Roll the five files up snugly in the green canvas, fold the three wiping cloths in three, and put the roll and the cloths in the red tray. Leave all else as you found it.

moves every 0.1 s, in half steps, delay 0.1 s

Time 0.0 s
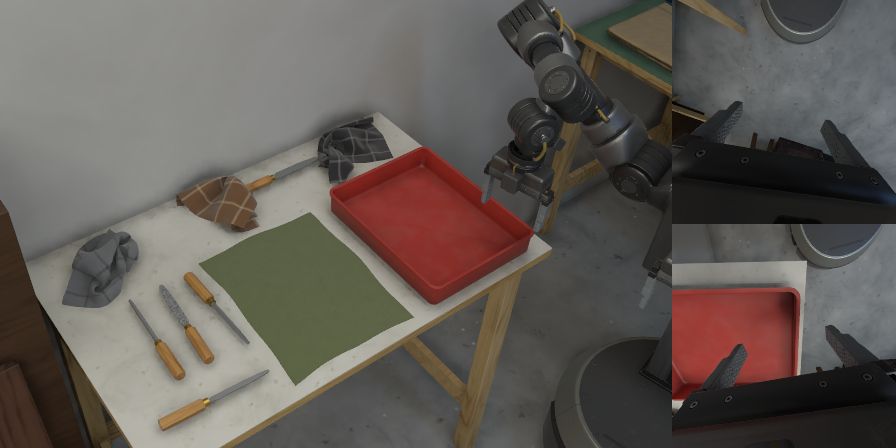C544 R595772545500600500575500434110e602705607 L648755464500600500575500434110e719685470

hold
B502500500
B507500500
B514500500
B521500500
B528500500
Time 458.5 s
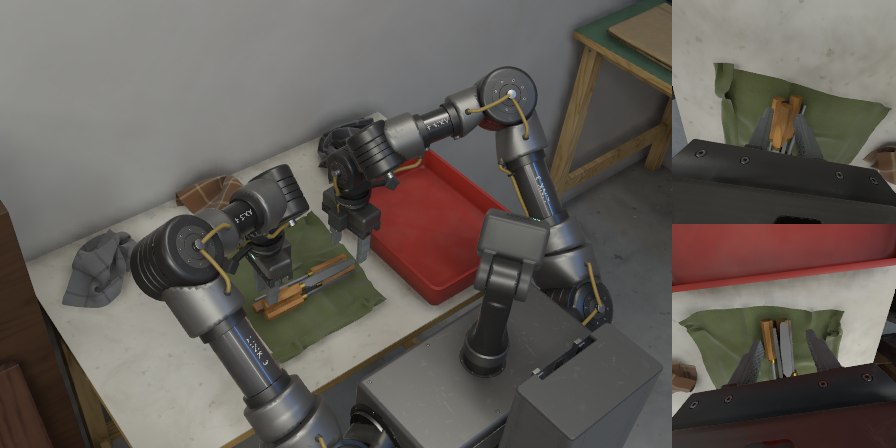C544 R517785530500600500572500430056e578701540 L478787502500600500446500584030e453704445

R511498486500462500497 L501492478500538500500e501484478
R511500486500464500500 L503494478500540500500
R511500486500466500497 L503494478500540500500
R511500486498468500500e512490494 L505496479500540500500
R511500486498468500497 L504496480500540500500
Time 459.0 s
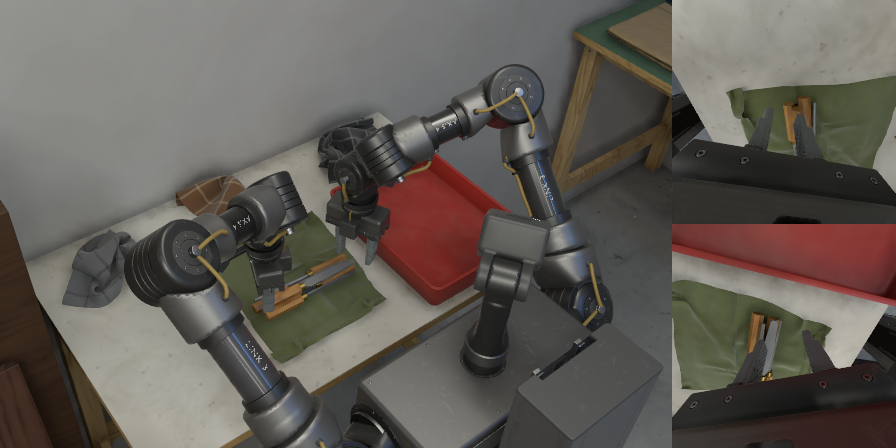C544 R519785526500600500590500456050e580700540 L478786496500600500477500597030e452701440

R513500487500468500500 L507498479500540500500
R511500486500466500497 L509498479500540500500
R512500484500466500500 L510500482500540500500
R512502482500464500497 L512500482500540502500
R512502482500462500500 L512500482500538502500
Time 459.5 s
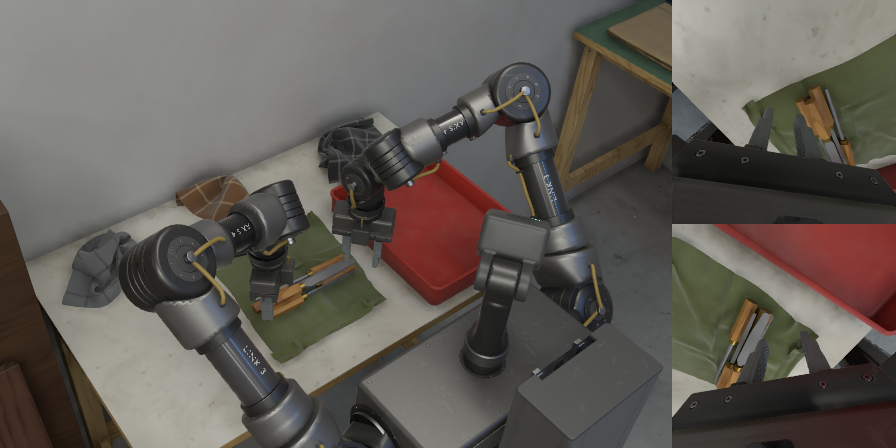C544 R522785523500600500599500484041e582698539 L480785492500600501513499599030e452700436

R513504480500460500497 L515502481500538500500
R513506480500460500500 L515504481500540500500e503494488
R511506478500462500497 L515506481500540500500e504492491
R512508476500462500500 L517508481500538500500e502494492
R512508476500460500500 L518510482500540500500
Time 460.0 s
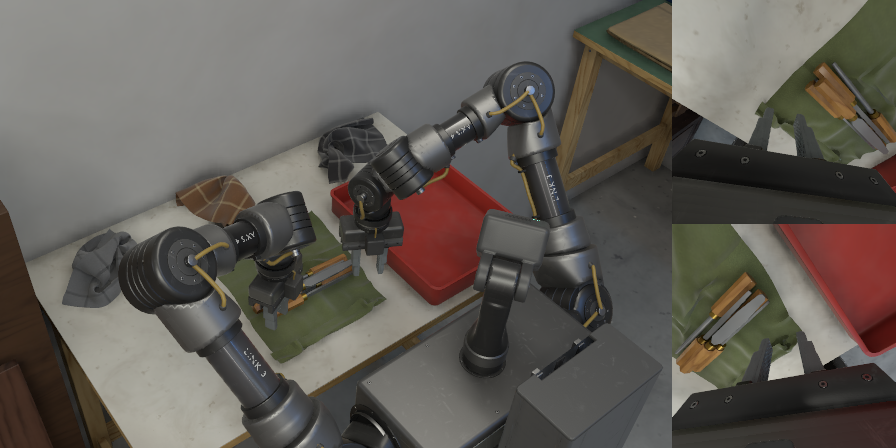C544 R525787518500600500598500519035e584697538 L484786487499600501546500589030e452698434

R512512476500460500500e500494492 L517512481500540500500
R510512476500462500496 L518510482498538500500
R510512476500464500500 L518510482498536500500
R509510477498468500500 L518512484500532500500
R506508483498474500500 L513510489500526500500
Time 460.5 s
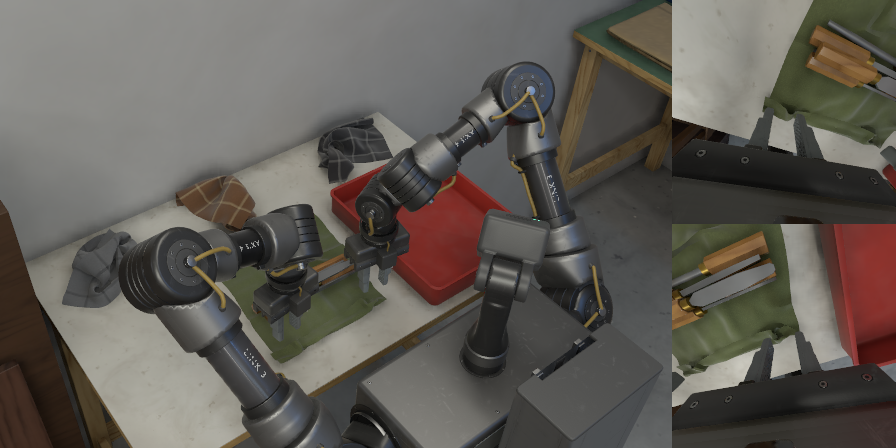C544 R528790511500600500586500551031e583696536 L489789482500600500573500569030e452698433

R505506487500482500500 L510508492500518500500
R502502492500490500500
R500500498500496500503
hold
hold
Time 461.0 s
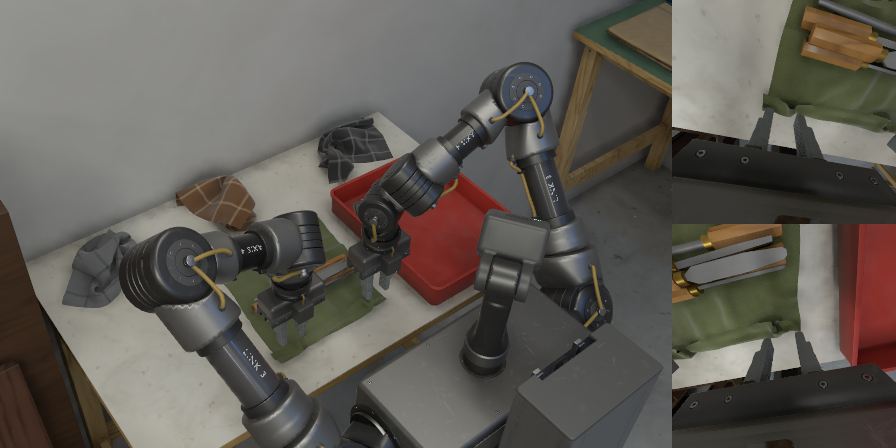C544 R529791509500600500580500560031e582696536 L490791481500600501580500560030e452698434

R500500500500500500496
hold
hold
R498504498 L504504499
R497510495500500500497 L508510500500500500503
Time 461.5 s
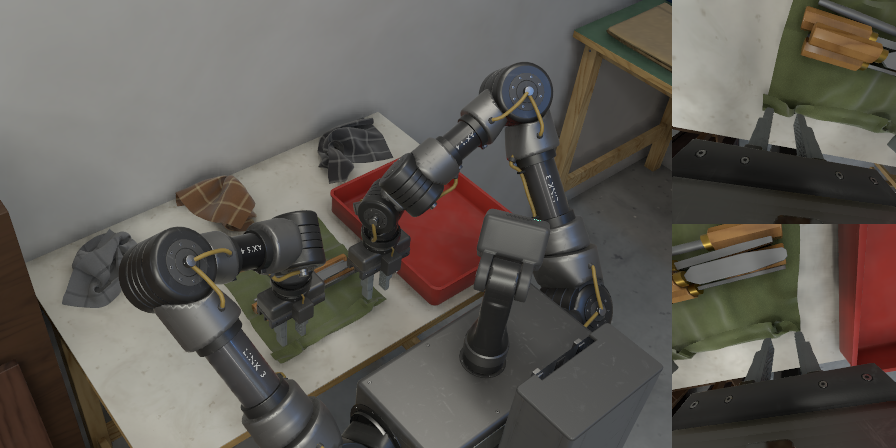C544 R529791509500600500580500560030e582696536 L490791481500600500580500561030e452698434

R497518493 L512516503
R496522491 L516522504500500500496
R497526493 L514526503
R497528493 L512528503
R499526496 L506528501e502510519
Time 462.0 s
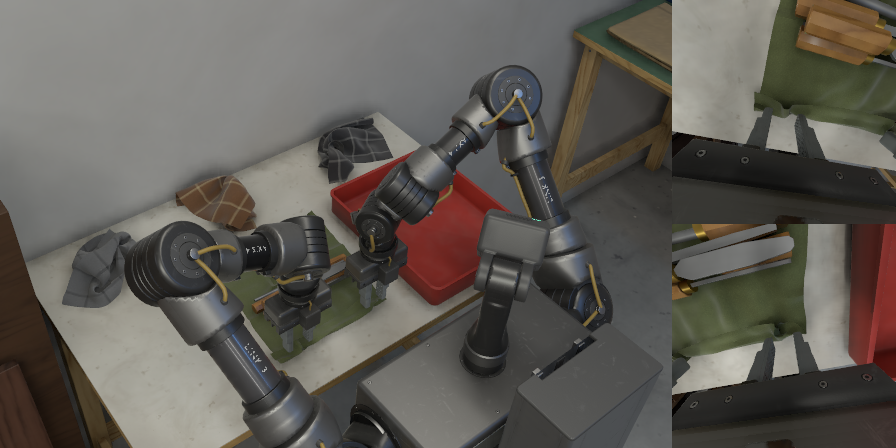C544 R528796508500600500580500560027e578698537 L493796481500600500580500560027e453700438

R498524498500500500503 L502526500e501508515
R500518500 L500520500
R500514500500500502497 L502514500
L500508500
hold
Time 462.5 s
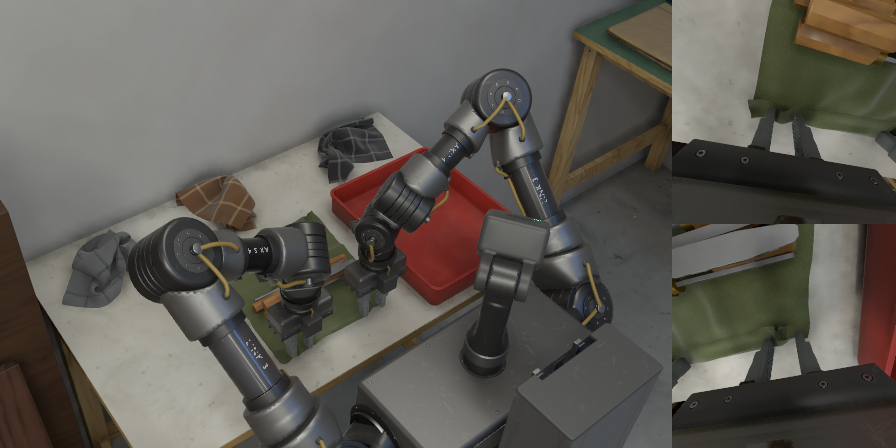C544 R528801507500600500580500560025e575701538 L494800481499600500580500560026e453702442

hold
R498502500500500500494 L500502500500500500492
hold
hold
L500502500500500500504
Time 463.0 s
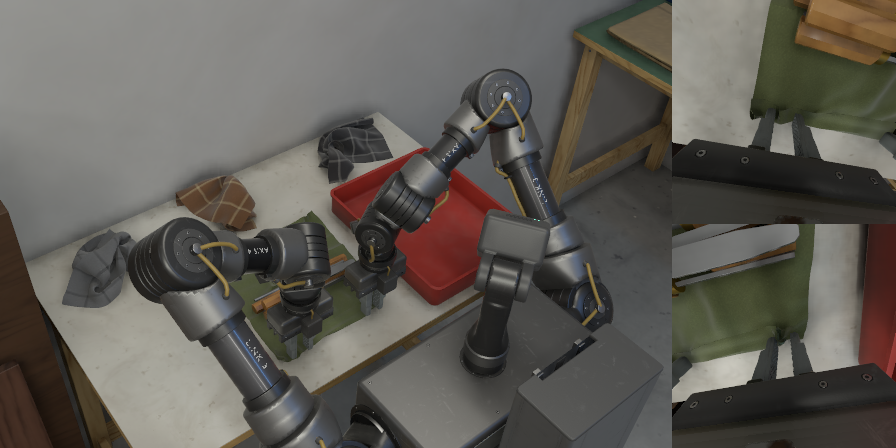C544 R528801507500600500580500560019e575701539 L494801481500600501580500560019e453703443

hold
hold
R500502500500500500493 L500502500500500500494
hold
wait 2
R500502500500500498495 L500500500498500500495
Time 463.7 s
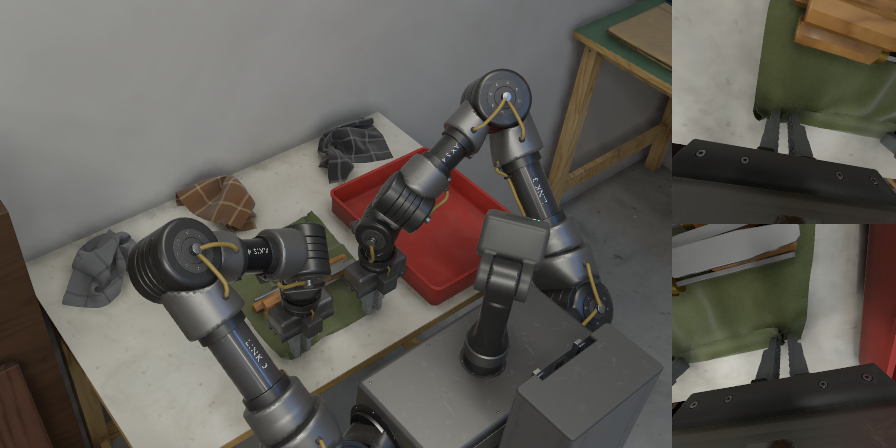C544 R528801507500600500580500560012e575701539 L494801482500600501580500560013e453703443

hold
hold
L498504500
hold
R500502502
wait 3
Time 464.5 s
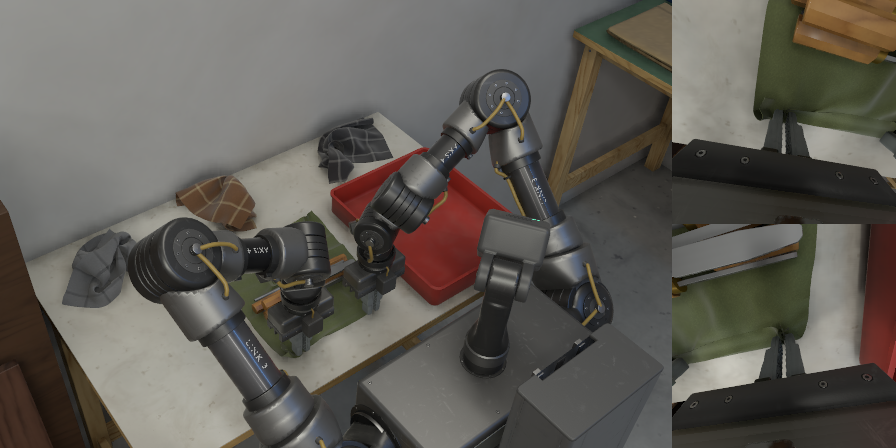C544 R527801507500600500580500560007e574701538 L495801482500600500580500560007e453703443

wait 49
R500496502497502497500 L498498502497500497500
R499490504493502494500 L498490502493500494500
R499482506488500491500e513500507 L497482503490500490500
R501478506484498488495e512500509 L496476507487502485495
R498474510481500485500e508504510 L496472509484502482500
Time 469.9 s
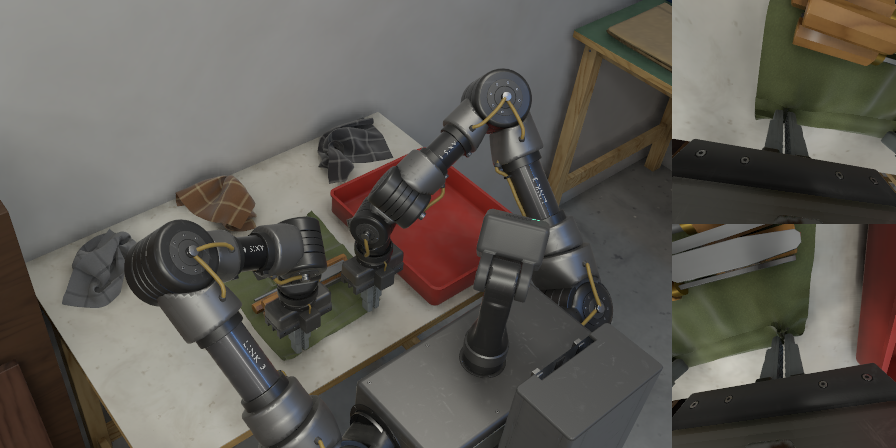C544 R527799508503600495580500560005e576701539 L494799482504600496580499560005e451704442

R495474511479500485500 L495474511484500480500
R495476513479500485500 L493476511484500480500
R495478513481500483500 L493478511484502478500
R495478515481500483500 L493478511484502478500
R495480515481500483500 L491480512484502478500
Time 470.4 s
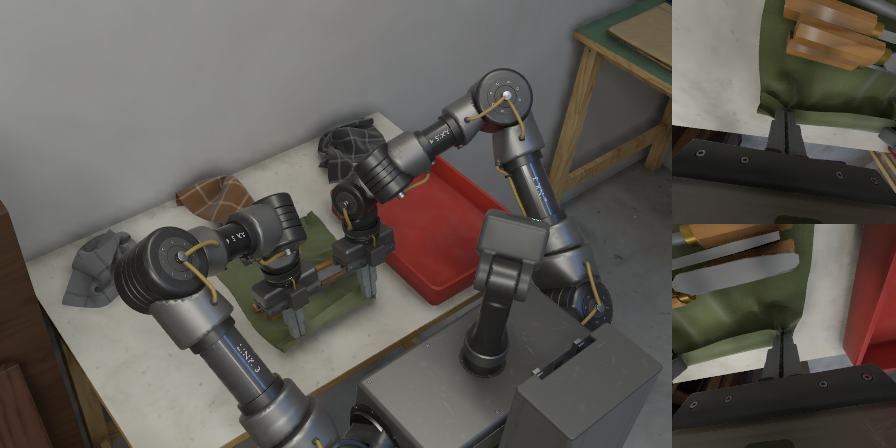C544 R526793510516596478580501560002e576703542 L493792485522596483580493560002e448706441

R494480517481500485500 L491480514484502480500
R494482517481500483500 L491482514484504480500
R494484517481500483500 L491484514484504480500
R492484519481500483500 L488484516484504480500
R491486521481500483500 L488484518484504478500
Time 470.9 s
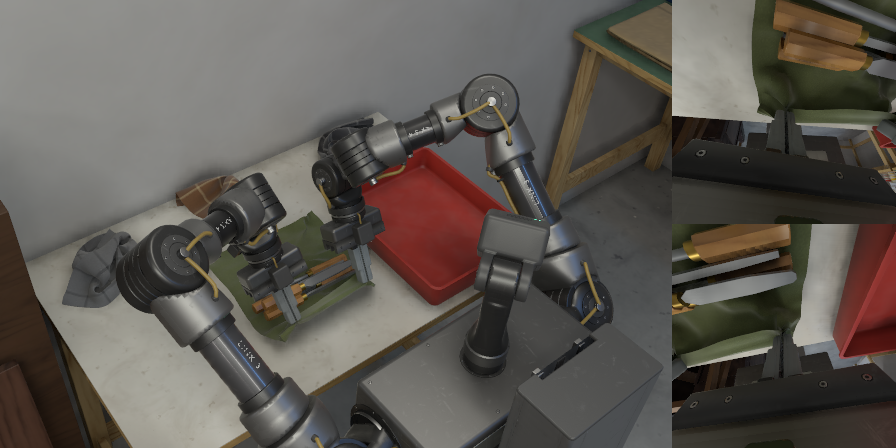C544 R524787514528588461580501560002e571705540 L491787489539587470579486560002e448709445

R490486524481500483500 L485486519484506480500
R490488526481498483500 L485488521484506480500
R488490528483498486500 L482490525486506480500
R488492528486500489500 L480492524489504483500
R486494528490500490500 L480494524492504488500
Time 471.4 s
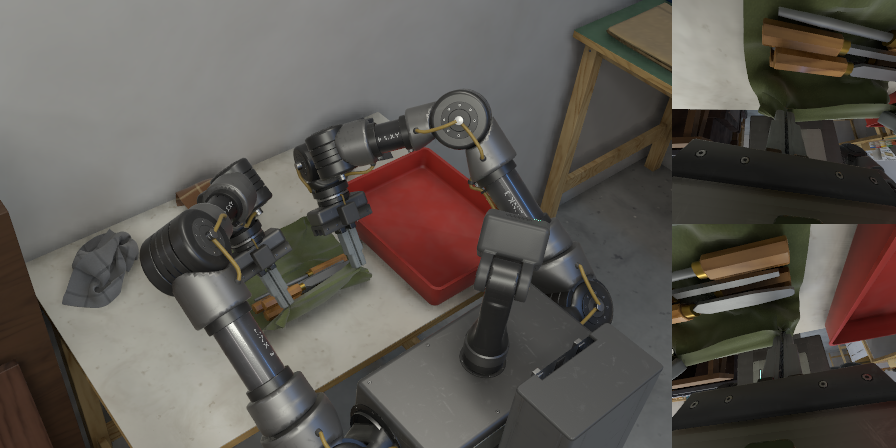C544 R521784520539575447580501560002e559707533 L488784494553574458578478559002e456710455

R488498528e480506487 L483496523
R488502524500498498500e508500508 L485500519500502502500
R494504519505500503500e519496517 L489502514501500506500
R495504511e512496509 L492504508501500506500
R497502505505500503500e506496501 L496502501501500504500
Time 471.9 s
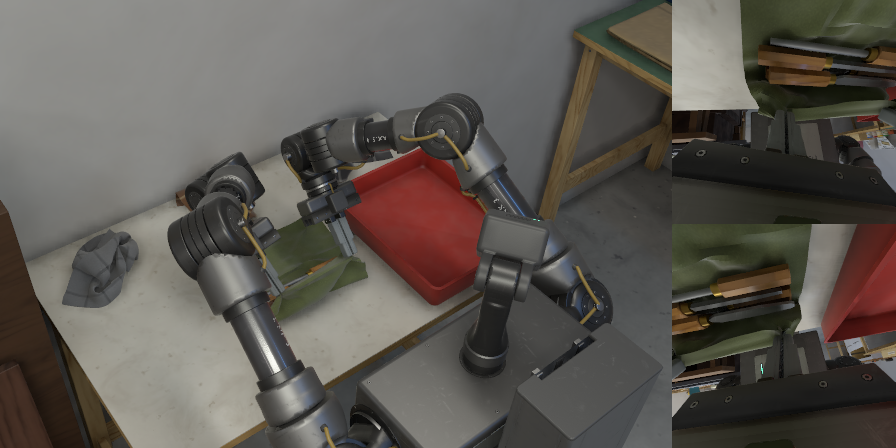C544 R517783526541572444580501560002e556709531 L484783500556570455577476559002e463711462

R500502502 L496502499
R502502500502500500500
hold
hold
R501502506504500501500e492498490 L498502502503500505500
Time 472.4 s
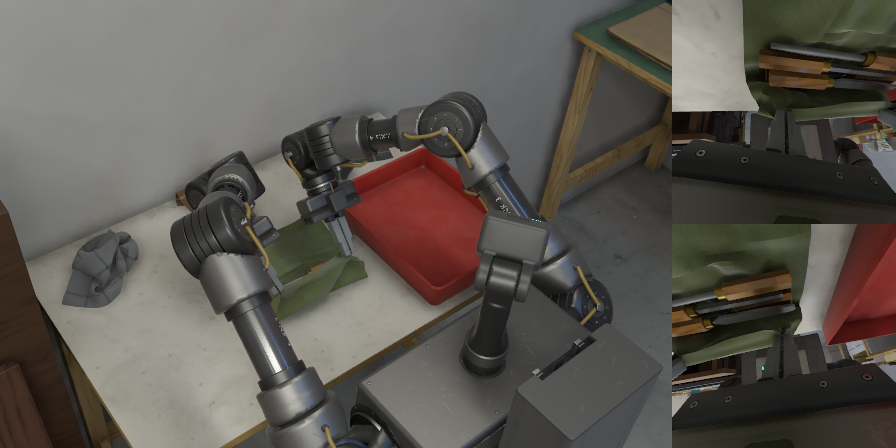C544 R516783526540573445580501560002e557708531 L484783501555571456577477559002e464711462

R497504512509498504500e485498482 L495504505504500509500
R495506515515498507500e488494481 L494504509507498514500
R494506517518498510500e501488488 L493506513510496519500
R494506517520500513500e513484495 L491506514514496522500
R494508517522500513500 L491508514515496524500
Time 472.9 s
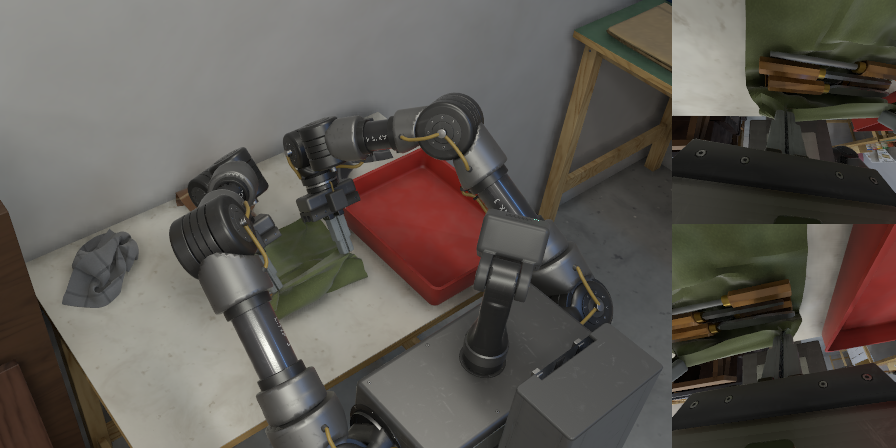C544 R515784529536579451580501560002e556707529 L483784503550577461578480559002e463710461

R495510515521500515500 L491508512515496524500
R495510515521500515500 L491508512515496524500
R497510514521500515500 L493510513516498522500
R497512514523500515500 L493510513516498522500
R497512514523500515500e526490514 L492512510516498522500
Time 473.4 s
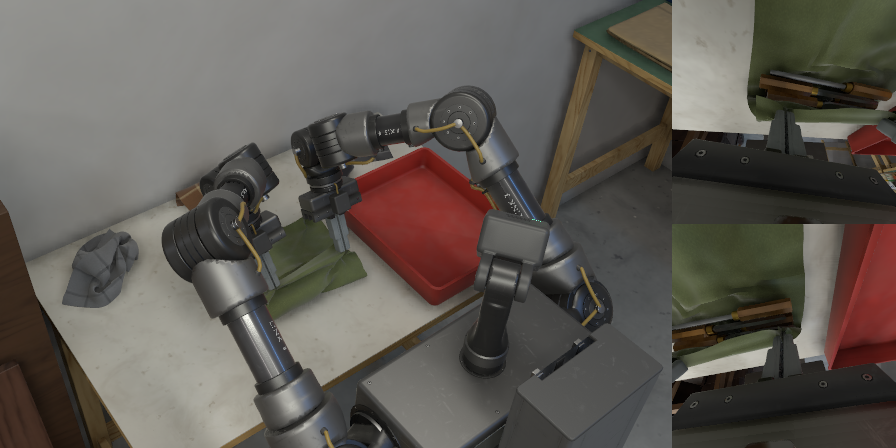C544 R513786532525590465580501560002e562703530 L481786507535590473579487560002e462707457

R495512511521500515500e523494515 L492512508516498522500
R496514509520500513500e522498519 L492514508516498522500
R496512509520500513500e519500517 L492512506514498520500
R498510508516500510500e515500514 L495510505511498515500
R499508506511500507500 L497508503508498512500
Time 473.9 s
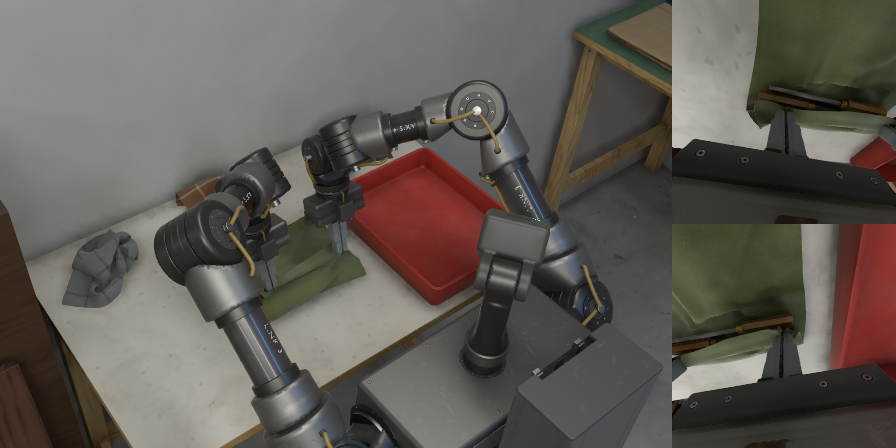C544 R512790535514597481580501560002e568702535 L479789509520597486580493560002e460705454

R501506504507500504500
L498502500
hold
hold
hold
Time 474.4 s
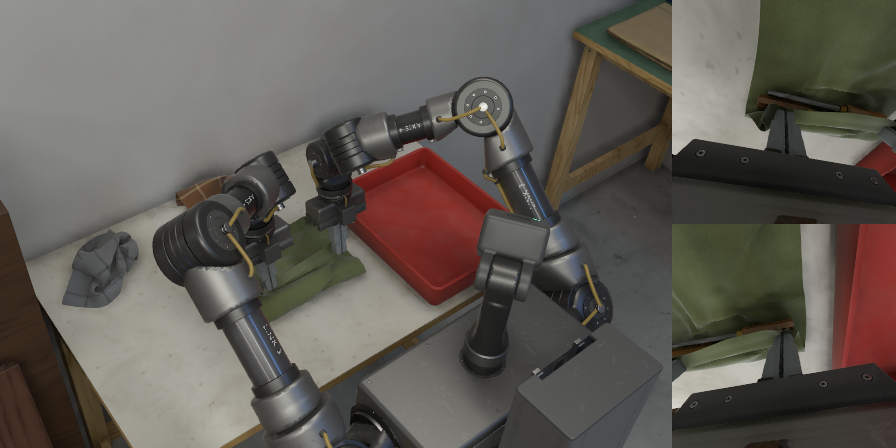C544 R512791536510598486580501560002e569702536 L479790510515598490580494560002e460705453

hold
R500502502498500498500 L498502500498500500500
R499504504495500495500 L496504501495500495500
R499506506490500492500 L493506503492502490500
R498510508488500489500 L493508503489502487500
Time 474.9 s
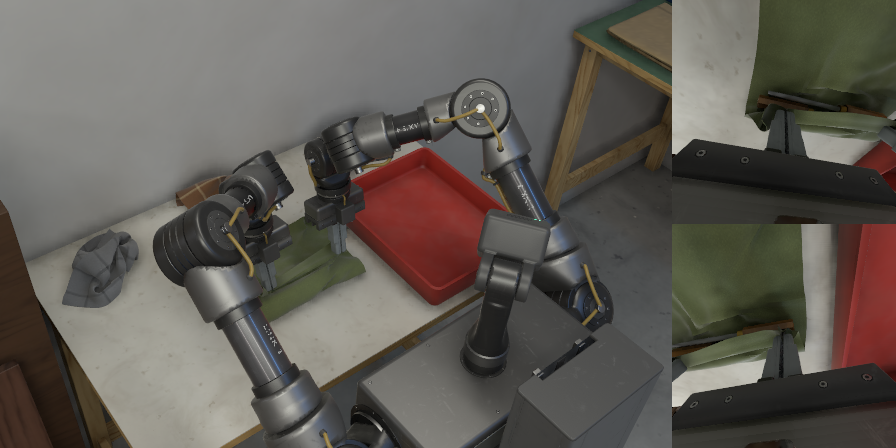C544 R512791536512598483580501560002e568703536 L479790510518598488579493560002e459706454

R498510508487500487500 L495510503487502487500
R498510508485500486500 L496510501485502486500
R498510508485500486500 L494510501487502487500
R499510506488500489500 L496510501489502487500
R501510504492500490500 L496510499492502490500
